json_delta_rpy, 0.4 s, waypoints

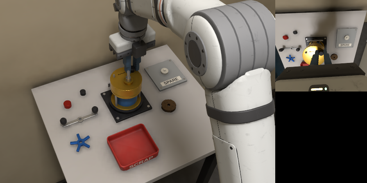R 649 -56 118, 0 0 -100, 7 -100 0, 16. Camera 92 220 763, 56 -30 -77, -44 -90 3

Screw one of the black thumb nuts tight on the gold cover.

{"arm": {"position": {"x": 0.1, "y": 0.1, "z": -0.2}, "rotation": {"roll": -0.2, "pitch": -0.2, "yaw": -54.1}, "grip": 0.00}}
